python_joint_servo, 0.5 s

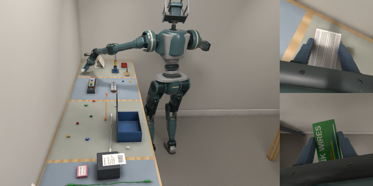R joints 47 58 -54 127 41 -84 -120, 469 -241 187, 57 -2 -82, -2 -100 1, 47. L joints 49 63 -63 52 45 -67 -91, 443 705 55, 0 58 -82, 100 -1 -1, 54. Torso joints 447. Base. Camera -1689 947 906, 82 -33 -46, -34 -94 6
right.servo_j([0.817, 1.018, -0.942, 2.219, 0.718, -1.458, -2.094])
right.gripper.move(0.047)
left.servo_j([0.849, 1.100, -1.093, 0.907, 0.782, -1.165, -1.583])
left.gripper.move(0.054)
torso.move(0.447)
base.move(0.000, 0.000, 0.000)

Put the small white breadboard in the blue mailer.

right.gripper.move(0.042)
left.servo_j([0.946, 1.261, -1.033, 1.241, 0.805, -1.380, -1.646])
left.gripper.move(0.049)
